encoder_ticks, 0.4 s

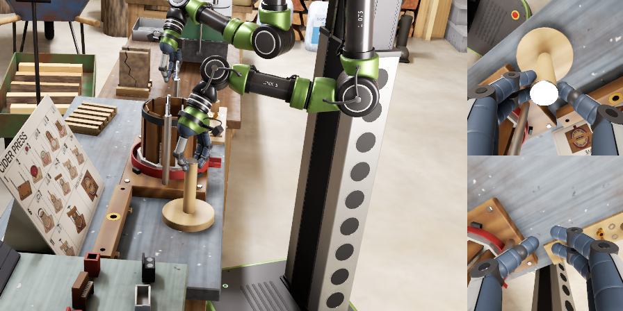R joints 54 -13 116 41 -107 89, 301 -408 202, 0 0 -100, -68 -74 0, 14, tips 0 -16 145, 12 15 147, -12 15 147. L joints -29 -16 112 -35 -76 -119, 384 120 164, -1 1 -100, 87 50 0, 23, tips 0 21 145, 12 -18 146, -12 -20 146. Torso joints 738. Base. Camera 838 1478 905, -35 -83 -44, -93 35 8
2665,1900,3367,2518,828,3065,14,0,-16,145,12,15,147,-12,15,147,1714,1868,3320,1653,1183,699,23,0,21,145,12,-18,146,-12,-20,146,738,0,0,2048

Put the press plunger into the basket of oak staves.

2666,1900,3367,2518,828,3065,14,0,-16,145,12,15,147,-12,15,147,1712,1869,3352,1656,1155,681,7,0,4,138,12,-4,141,-12,-7,142,738,0,0,2048
